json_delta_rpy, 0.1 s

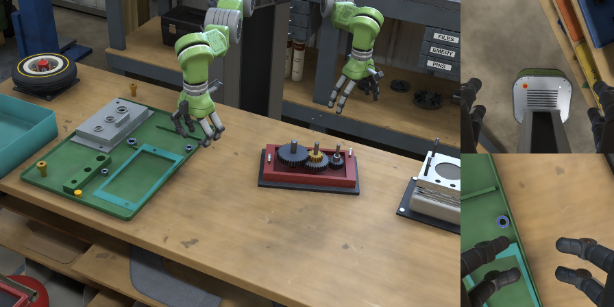R 386 -502 88, -1 3 -100, 96 29 0, 49, tips 18 -38 140, 18 27 131, -18 28 131, -18 -27 131. L 386 46 31, 0 0 -100, 0 -100 0, 126, tips 18 74 147, 18 -74 147, -18 -74 147, -18 74 147. Base. Camera 1491 -1130 984, -67 44 -60, 54 84 2

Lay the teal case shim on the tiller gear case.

{"right": {"position": {"x": -14.6, "y": -18.4, "z": -0.1}, "rotation": {"roll": 0.1, "pitch": -0.2, "yaw": 1.7}, "grip": 0.24, "thumb": {"thumb_x": 0.0, "thumb_y": 3.1, "thumb_z": -0.8}, "index": {"index_x": 0.0, "index_y": -1.4, "index_z": 0.2}, "middle": {"middle_x": 0.0, "middle_y": -3.4, "middle_z": 0.4}, "ring": {"ring_x": 0.0, "ring_y": 2.6, "ring_z": 0.2}}}
